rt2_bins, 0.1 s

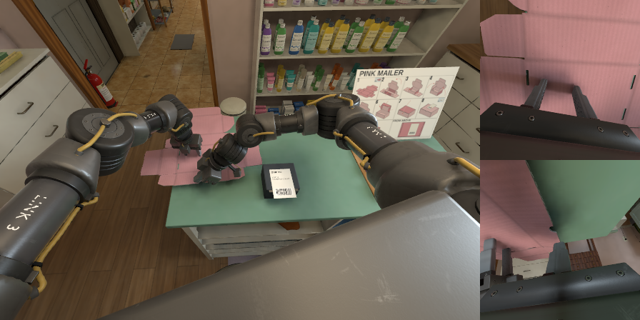R 497 14 59, 15 62 -77, -98 22 -2, 0. L 658 10 16, 17 -7 -98, -38 -92 0, 50. Base. Camera 118 -23 659, 55 -19 -81, -32 -95 0

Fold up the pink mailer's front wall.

0 126 119 119 125 119 128 255 128 128 128 128 128 128 138 128 128 128
